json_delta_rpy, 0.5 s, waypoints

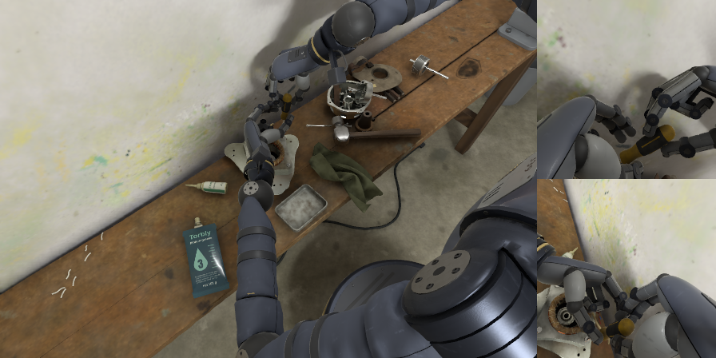R 553 11 193, 7 -1 -100, 76 65 5, 14, tips 15 31 124, 24 60 125, 6 59 125, -10 43 56, -22 42 51. L 561 20 149, 11 -99 -7, -99 -11 -7, 29, tips 14 -24 125, 24 -68 125, 6 -69 125, -10 -40 66, -21 -39 59. Base. Camera 137 405 783, 41 -33 -85, -66 -75 -3

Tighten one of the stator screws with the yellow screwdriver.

{"right": {"position": {"x": 0.3, "y": 5.0, "z": -1.1}, "rotation": {"roll": 3.6, "pitch": 1.7, "yaw": -57.6}, "grip": 0.00, "thumb": {"thumb_x": 1.6, "thumb_y": 9.6, "thumb_z": -2.8}, "index": {"index_x": -1.1, "index_y": -4.8, "index_z": -1.1}, "middle": {"middle_x": 0.3, "middle_y": -3.2, "middle_z": -1.1}, "ring": {"ring_x": -0.1, "ring_y": 0.3, "ring_z": -0.1}, "little": {"little_x": 0.6, "little_y": -0.4, "little_z": 0.2}}, "left": {"position": {"x": 0.3, "y": 0.1, "z": -0.2}, "grip": 0.31, "thumb": {"thumb_x": 0.2, "thumb_y": -0.2, "thumb_z": 0.0}, "index": {"index_x": 0.0, "index_y": -0.1, "index_z": 0.0}, "middle": {"middle_x": 0.0, "middle_y": 0.8, "middle_z": 0.0}, "ring": {"ring_x": -0.1, "ring_y": 0.1, "ring_z": -0.7}, "little": {"little_x": 0.5, "little_y": 0.2, "little_z": 0.2}}, "base": {"forward": 0.0, "left": 0.1, "turn_left": 0.0}}
